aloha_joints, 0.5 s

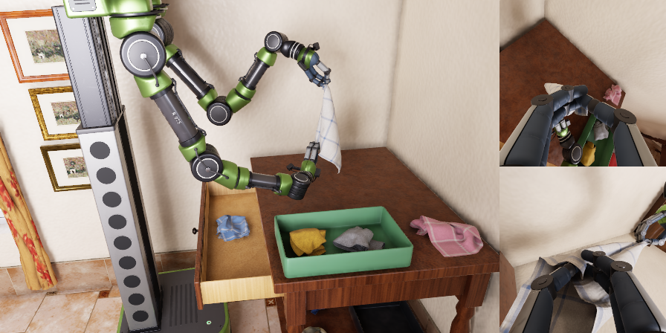R joints -5 15 56 96 -50 -109, 653 5 955, 47 69 54, -31 -45 84, 0, tips 0 -7 147, 12 6 148, -12 5 148. L joints -16 32 113 22 -77 133, 693 18 1204, 64 -6 -77, 37 -84 38, 0, tips 0 -1 139, 12 -1 142, -12 -8 145. Torso joints 651. Base. Camera 212 -1309 1542, 12 89 -43, 99 -16 -5
[-0.285, 0.551, 1.971, 0.382, -1.339, 2.326, 0.00, 0.000, -0.001, 0.139, 0.012, -0.001, 0.142, -0.012, -0.008, 0.145, -0.089, 0.260, 0.986, 1.683, -0.878, -1.901, 0.00, 0.000, -0.007, 0.147, 0.012, 0.006, 0.148, -0.012, 0.005, 0.148, 0.651, 0.000, 0.000, 0.000]

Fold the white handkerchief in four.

[-0.285, 0.551, 1.972, 0.382, -1.338, 2.326, 0.00, 0.000, -0.016, 0.129, 0.012, 0.013, 0.134, -0.012, 0.013, 0.134, -0.089, 0.260, 0.986, 1.682, -0.878, -1.900, 0.00, 0.000, 0.027, 0.124, 0.012, -0.022, 0.132, -0.012, -0.022, 0.132, 0.651, 0.000, 0.000, 0.000]
